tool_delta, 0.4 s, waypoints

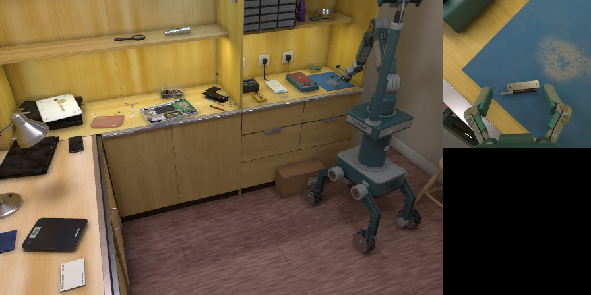R 814 1112 2467, -53 79 32, 46 -5 88, 64. Base. Camera 1141, -1 56 83, 100 2 0

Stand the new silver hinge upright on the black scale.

R495499504504470495500 B500500500
